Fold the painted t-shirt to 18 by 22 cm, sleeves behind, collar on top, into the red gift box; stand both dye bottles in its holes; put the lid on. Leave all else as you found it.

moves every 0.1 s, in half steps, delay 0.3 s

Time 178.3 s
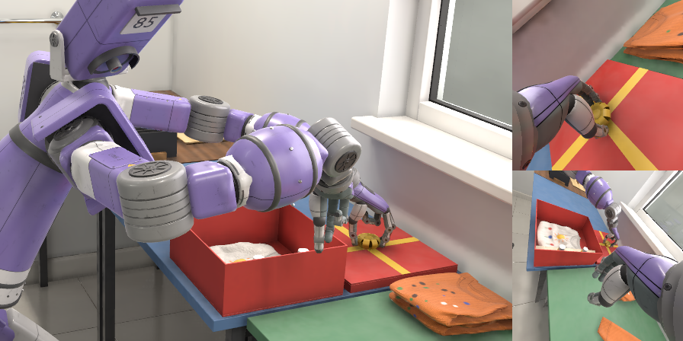C519 R535637569500600500524500597032t515523624i524570625m507571625r490540566e471600507 L573680672500600500401500488043t515482624i524424625m506423625r490460563e478621694

Lt501480496r500499497
hold
L500496500
L498490500r500499497
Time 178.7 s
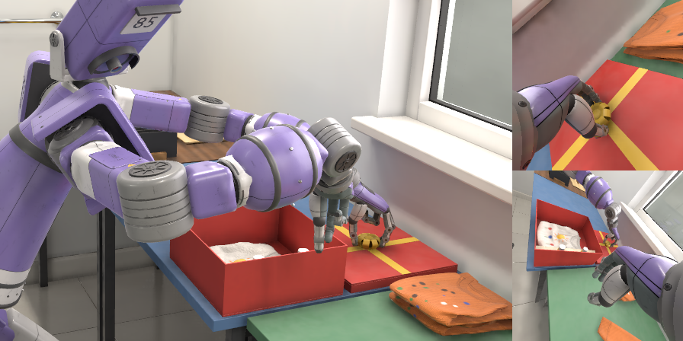C519 R535637569500600500524500597032t515523624i524570625m507571625r490540566e471600507 L573680672500600500401500489043t515482624i524425625m507424625r490459560e478621694

L498482500
L500478500
L500476498
L498474498
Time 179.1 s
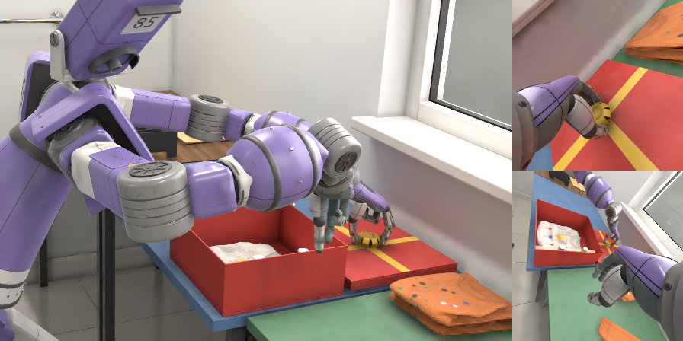C519 R535637569500600500524500597032t515523624i524570625m507571625r490540566e471600507 L573679673500600500401500488043t515482624i524425625m507424625r490458557e478620695

L498472498
L498474500
L498476498
L498478500
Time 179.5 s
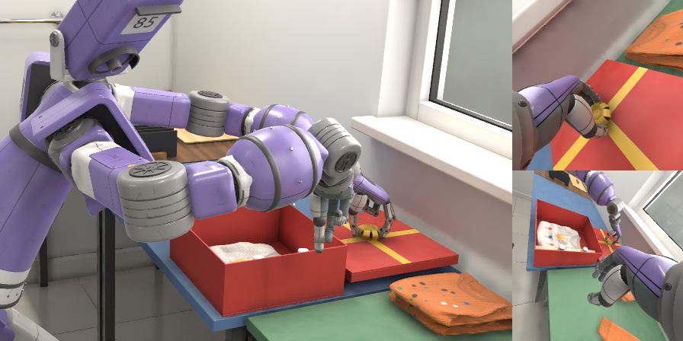C519 R535637569500600500524500597032t515523624i524570625m507571625r490540566e471600507 L573674672500600500401500488043t515482624i524425625m507424625r490458556e478617696

L498482498
L498486498
L498492498
hold
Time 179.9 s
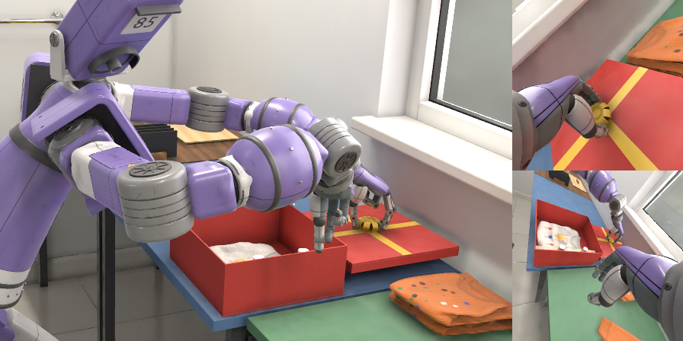C519 R535637569500600500524500597032t515523624i524570625m507571625r490540566e471600507 L572669672500600500401500488043t515482624i524425625m507424625r490458556e478615697

hold
L500492500502500500500
L500484500
L500476500
L500474500e502480502
